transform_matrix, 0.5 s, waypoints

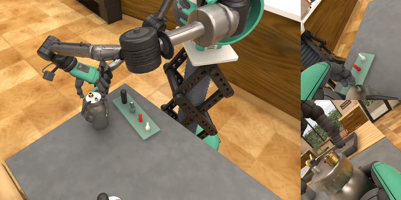R 459 201 92, -28 92 -26, 96 30 1, 49, tips 16 13 123, 21 76 125, 5 78 125, -12 83 121, -27 87 108. L 464 179 187, 1 0 -100, 98 -18 1, 64, tips 19 -7 125, 25 -86 125, 6 -86 125, -10 -42 58, -22 -41 52. Base. Camera 355 781 794, -12 -66 -74, -98 18 1
right matrix: -0.087 0.955 -0.283 0.459 0.248 0.295 0.923 0.201 0.965 0.010 -0.263 0.092; gripper: 0.049; thumb: 0.016 0.013 0.123; index: 0.021 0.076 0.125; middle: 0.005 0.078 0.125; ring: -0.012 0.083 0.121; little: -0.027 0.087 0.108
left matrix: 0.181 0.983 0.011 0.464 0.983 -0.181 -0.003 0.179 -0.001 0.012 -1.000 0.187; gripper: 0.064; thumb: 0.019 -0.007 0.125; index: 0.025 -0.086 0.125; middle: 0.006 -0.086 0.125; ring: -0.010 -0.042 0.058; little: -0.022 -0.041 0.052
base: 0.000 0.000 0.000

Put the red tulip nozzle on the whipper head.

right matrix: -0.081 0.954 -0.288 0.459 0.252 0.299 0.920 0.201 0.964 0.002 -0.265 0.090; gripper: 0.034; thumb: 0.017 0.054 0.113; index: 0.020 0.054 0.120; middle: 0.005 0.063 0.120; ring: -0.012 0.075 0.120; little: -0.027 0.086 0.109
left matrix: -0.639 0.768 0.038 0.456 0.769 0.639 0.000 0.182 -0.025 0.029 -0.999 0.209; gripper: 0.065; thumb: 0.015 -0.007 0.125; index: 0.024 -0.087 0.125; middle: 0.007 -0.086 0.125; ring: -0.010 -0.041 0.062; little: -0.022 -0.040 0.058
